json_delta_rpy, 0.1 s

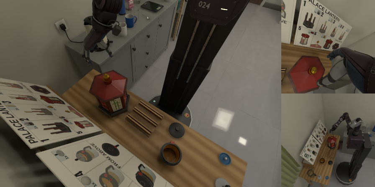R 363 -320 366, -10 10 -99, 70 -70 -14, 70, tips 13 -2 105, 20 80 105, 6 81 105, -8 33 55, -18 32 50. Base. Camera 647 -4 732, -48 -24 -84, -45 89 1

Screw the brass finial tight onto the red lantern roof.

{"done": true}
